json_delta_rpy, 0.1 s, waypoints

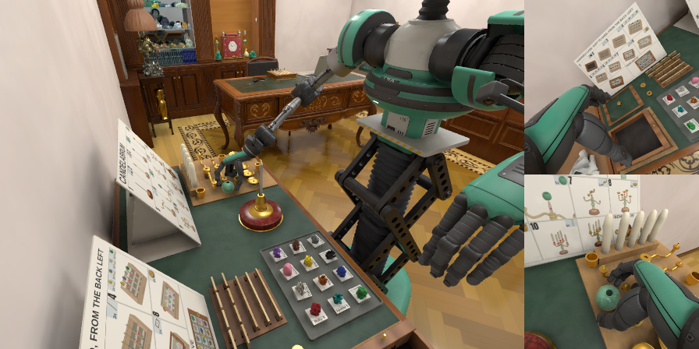R 523 -226 34, 32 34 -89, 72 -69 -1, 58, tips 15 10 125, 24 83 125, 6 83 125, -10 40 66, -21 39 59. L 395 429 315, 0 1 -100, -100 0 0, 96, tips 15 12 123, 21 -106 124, 4 -106 125, -13 -107 122, -28 -104 102. Base. Camera 734 544 579, -34 -77 -53, -91 41 0

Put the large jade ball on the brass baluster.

{"right": {"position": {"x": -0.2, "y": -0.2, "z": 0.2}, "grip": 0.41, "thumb": {"thumb_x": 0.0, "thumb_y": 11.0, "thumb_z": 0.0}, "index": {"index_x": -1.0, "index_y": -12.0, "index_z": 0.0}, "middle": {"middle_x": 0.0, "middle_y": -11.0, "middle_z": 0.0}, "ring": {"ring_x": -0.1, "ring_y": 0.2, "ring_z": 0.1}, "little": {"little_x": 0.3, "little_y": -0.1, "little_z": -0.1}}, "left": {"position": {"x": -0.3, "y": -0.2, "z": 0.3}, "rotation": {"roll": -0.5, "pitch": -0.1, "yaw": 0.1}}, "base": {"forward": -0.1, "left": -0.1, "turn_left": 0.0}}
